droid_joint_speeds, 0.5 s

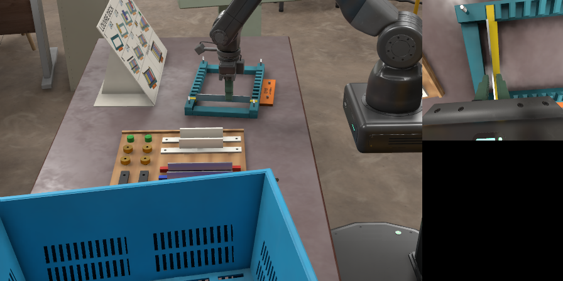R joints 15 53 93 0 34 -8, 502 -188 52, 0 0 -100, -12 -99 0, 14. Torso joints 481. Base. Camera 516 1531 951, 2 -85 -53, -100 -1 -2

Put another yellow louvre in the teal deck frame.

[-0.32, -0.21, 0.10, 0.00, 0.11, 0.28, 0.87, 0.000, 0.000, 0.000, 0.000]
